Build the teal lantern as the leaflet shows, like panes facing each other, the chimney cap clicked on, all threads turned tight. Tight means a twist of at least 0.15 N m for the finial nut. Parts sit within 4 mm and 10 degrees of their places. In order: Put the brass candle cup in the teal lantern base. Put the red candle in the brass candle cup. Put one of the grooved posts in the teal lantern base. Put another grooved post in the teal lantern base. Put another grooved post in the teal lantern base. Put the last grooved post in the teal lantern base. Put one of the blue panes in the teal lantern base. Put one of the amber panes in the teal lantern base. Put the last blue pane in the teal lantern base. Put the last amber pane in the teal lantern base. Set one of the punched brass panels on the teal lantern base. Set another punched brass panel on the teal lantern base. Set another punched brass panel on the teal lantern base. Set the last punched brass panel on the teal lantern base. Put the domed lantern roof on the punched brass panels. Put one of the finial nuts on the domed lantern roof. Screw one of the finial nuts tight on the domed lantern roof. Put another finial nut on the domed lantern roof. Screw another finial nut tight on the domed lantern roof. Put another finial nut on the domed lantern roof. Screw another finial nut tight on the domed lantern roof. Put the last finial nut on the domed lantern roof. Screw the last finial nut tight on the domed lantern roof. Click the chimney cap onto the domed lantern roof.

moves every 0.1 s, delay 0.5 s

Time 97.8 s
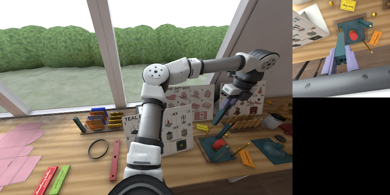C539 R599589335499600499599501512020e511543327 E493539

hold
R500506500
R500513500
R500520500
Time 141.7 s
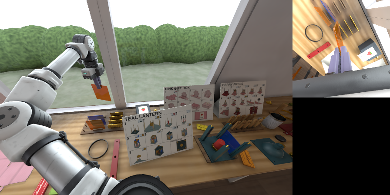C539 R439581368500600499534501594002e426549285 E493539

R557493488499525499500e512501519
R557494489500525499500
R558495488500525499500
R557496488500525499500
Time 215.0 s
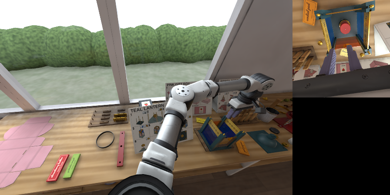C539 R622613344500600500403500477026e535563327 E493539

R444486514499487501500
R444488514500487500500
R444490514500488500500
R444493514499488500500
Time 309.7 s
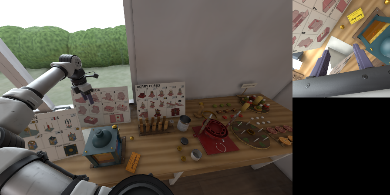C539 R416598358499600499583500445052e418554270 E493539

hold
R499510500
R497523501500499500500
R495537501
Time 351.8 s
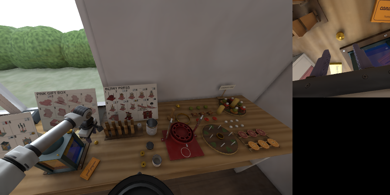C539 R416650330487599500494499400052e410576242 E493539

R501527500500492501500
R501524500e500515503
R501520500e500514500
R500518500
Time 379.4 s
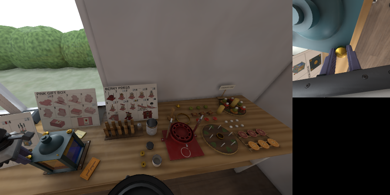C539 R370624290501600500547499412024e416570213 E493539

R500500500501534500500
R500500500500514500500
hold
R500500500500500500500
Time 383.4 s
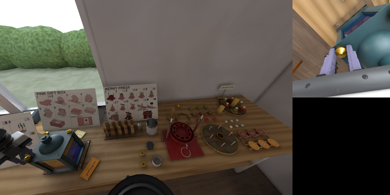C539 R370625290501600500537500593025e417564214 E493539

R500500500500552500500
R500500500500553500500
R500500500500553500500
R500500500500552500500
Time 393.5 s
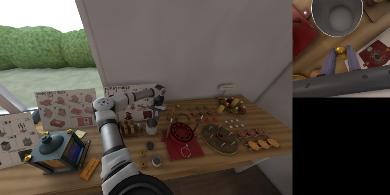C539 R520647369494598479406501535024e456577324 E493539

R482464488499479500500
R472479482499466499500
R466491478499456499500e460486465
R462498475499451499500
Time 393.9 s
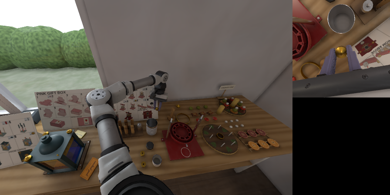C539 R521620369494598479406501535024e456562322 E493539

R460499474499449500500
R460500475499449500500
R460500475498450499500e462497445
R459500475499450499500e465503443
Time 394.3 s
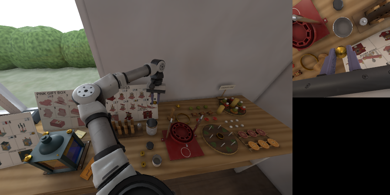C539 R512607363502598478400501499024e444555311 E493539

R458500476499449500500
R458500476499449500500e478495439
R458500476499450500500e481501439
R457500476499450500500e486500438
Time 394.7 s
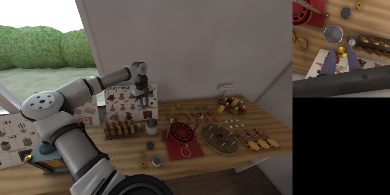C539 R496607353516597484426501432024e427551290 E493539

R457500476499450499500e493496438
R457500475499450500500e496501441
R456500475499450500500e501498443
R455500476499449500500e504499447
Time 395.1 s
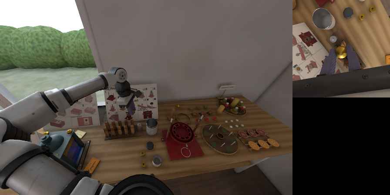C539 R479607342523597498491500400024e417551264 E493539

R455500475499449500500e507500451
R456500474500450500500e510499455
R455500474500450500500e510501460
R455500473499449500500e512497465
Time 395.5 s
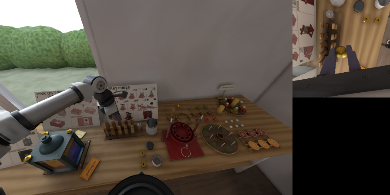C539 R463607333520597511552499414024e415551245 E493539

R455500473499449500500e509504471
R455500472499450501500e510499475
R455500472499450501500e510496479
R455500471499449500500e508499484
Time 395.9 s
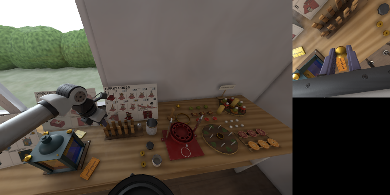C539 R442607321506597522598498480024e419551219 E493539

R456500471500449500500e507498488
R457501471500450500500e504501491
R461503473499453501500e500505496
R473510481499467501500
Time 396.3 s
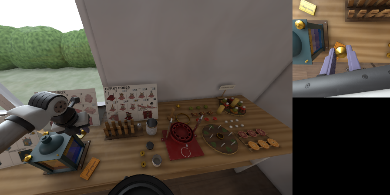C539 R424607310490598519586499550024e423550208 E493539

R485515490499484500500
R495512497500495500500
hold
hold
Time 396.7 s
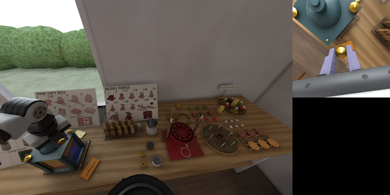C539 R406608298481598507531499595024e425552204 E493539

R500499500500500500500
R500501500
R499509500
R499518500
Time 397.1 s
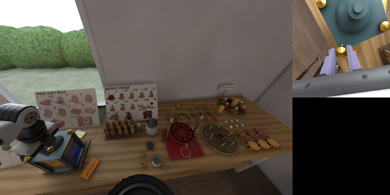C539 R400612294480598501509500600024e425553204 E493539

R498522500
R498521500501500500500
R499513500
hold
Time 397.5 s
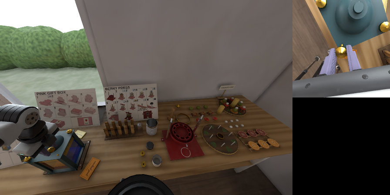C539 R400612294479598501508500600024e425553204 E493539

hold
hold
R500502500
R500505499
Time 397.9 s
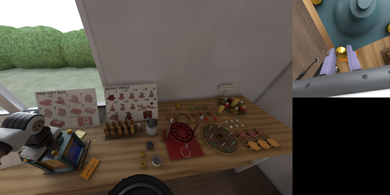C539 R399621294480598502508500600024e423557204 E493539

R500506500
R499504500
R499502500
hold
hold
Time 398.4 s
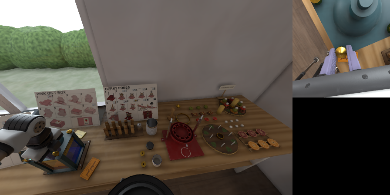C539 R399622294479598502509499600024e423558204 E493539

hold
R500501500
R499502500500500500512
R499502500
hold
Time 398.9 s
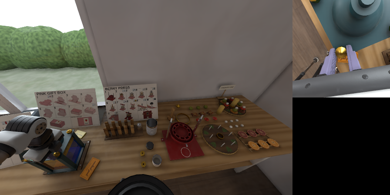C539 R399623294480598502508499600024e423559204 E493539

hold
hold
hold
hold
R501500500499500494500
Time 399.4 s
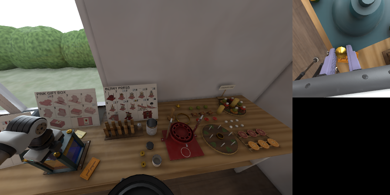C539 R399624294480598502508500600035e423559204 E493539

R502500500499500488500
R502500500499500485500
R502500500499497486500
R501500500500481491500
R500500500500463496500
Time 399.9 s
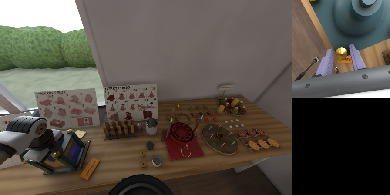C539 R399624294482598502508500600036e423559204 E493539

R500499500500454499500
R500500500499452500500
R500500500500451500500
R500500500500455500500
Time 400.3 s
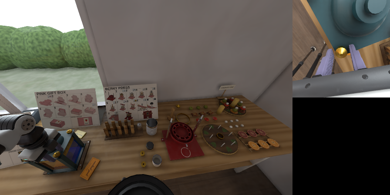C539 R400624294500600501504499600036e421562206 E493539

R500500499500471500500e501496500
R500500500
hold
R500500500500500500464
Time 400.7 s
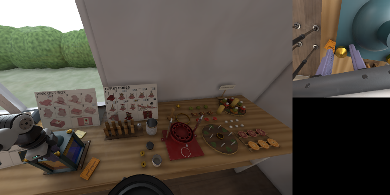C539 R400624294501600500442501582036e422558207 E493539

hold
hold
hold
hold
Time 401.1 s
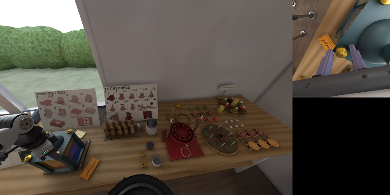C539 R400624294501600500418501557036e422556207 E493539

hold
hold
hold
R500500500500523500500
R500500500500545500500
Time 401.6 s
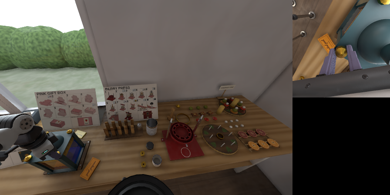C539 R400624294501600500418501557025e422556207 E493539

R500500500500556500500
R500500500500556500500
R500500500500556500500
R500500500500557500500e497515499
R500500500501557500500
R500500499501557500500
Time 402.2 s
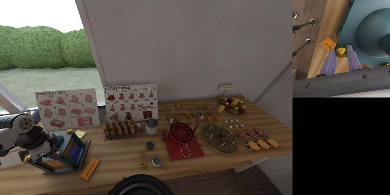C539 R400624294501600500439501579024e422558207 E493539

R500500499501556500500
R500500499501556500500
R500500499500556500500
R500500499500557500500
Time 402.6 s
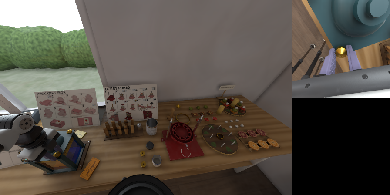C539 R400624294502600500526500597024e420565206 E493539

R500500499500557500500
R500500499500557500500
R500500499501556500500
R500500499501556500500
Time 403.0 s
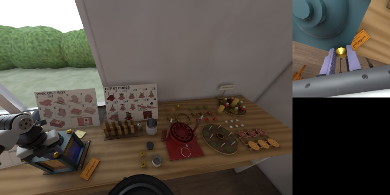C539 R400624294501600500588499548024e420568206 E493539

R500501499500556500500
R499501499500557501500e499510500
R499501499500557501500
R499501499500556501500
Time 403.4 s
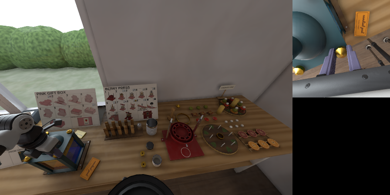C539 R400624294502600500595498468024e419571206 E493539

R499501499501556500500
R499501499501557500500
R499501499501557500500
R499501500501556501500
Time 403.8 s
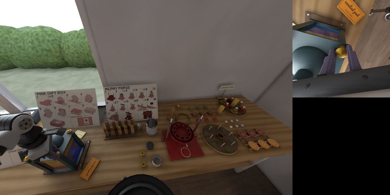C539 R400624294502600500551499414024e419574207 E493539

R500501500501556501500
R500501500501553500510
R500501500500534500500
R500500500500513500500
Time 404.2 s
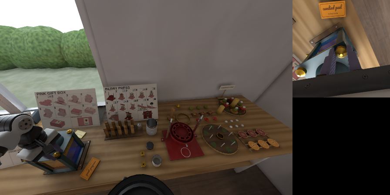C539 R400624294502600500462501407024e418577207 E493539

R500500500
R500500500500496500500
R500500500500477500500e500501500
R500500500500456500500
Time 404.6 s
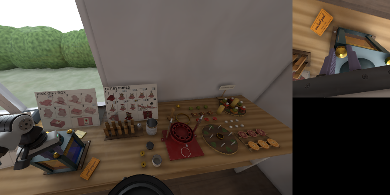C539 R400624294502600500409502459024e418578207 E493539

R500500500500445500500
R500500500500443500500
R500500500500443500500
R500500500500443499500
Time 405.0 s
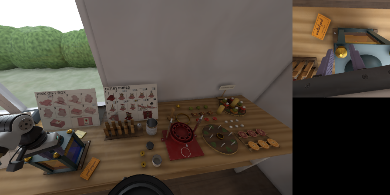C539 R400624294502600500408501462034e418578207 E493539

R500500500500443499500
R500500500500443500500
R500500500499443500500
R500500500500443499500e500497501
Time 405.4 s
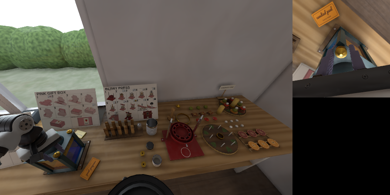C539 R400624294501600500464501407034e419576207 E493539

R500500500500443499500
R500500500500443500500
R500500500500443500500
R500500500500443500500
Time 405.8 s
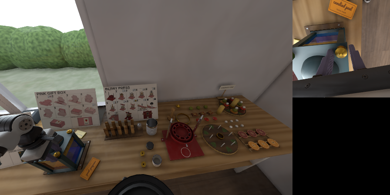C539 R400624294501600500544500410034e419573206 E493539

R500500500500443500500
R500499500500443500500
R500499500500443500500
R500500500500443499500
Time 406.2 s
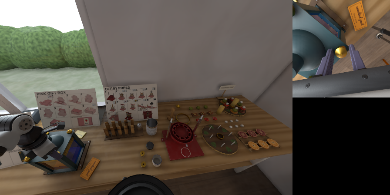C539 R400624294501600500596499471034e419571206 E493539

R500500500500443499500
R500500500499443500500
R500500500499443500500e501492502
R500500500500443500500
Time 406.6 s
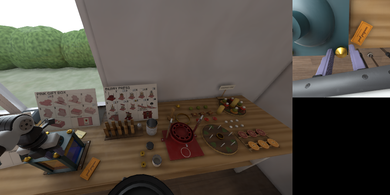C539 R400624294501600500586499551034e420567206 E493539

R500500500500443500500
R500499500500443500500
R500500500500443500500
R500500500500443500500
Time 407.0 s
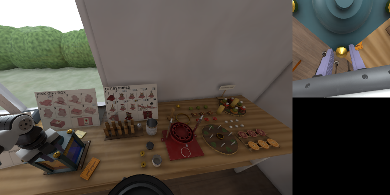C539 R400624294501600500521500598034e420563207 E493539

R500500500500444499500
R500500500500447499500
R500500500500466500500
R500500501500487500500
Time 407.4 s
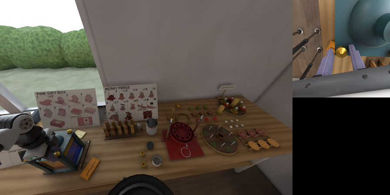C539 R400624294501600500452501588034e421559207 E493539

R500500500500498500500
R499500500500500500482
hold
R500500500
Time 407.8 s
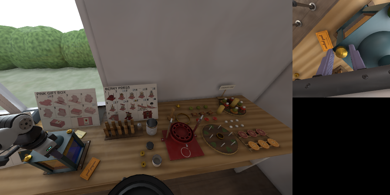C539 R400624294502600500404502526034e423553208 E493539

hold
hold
hold
hold
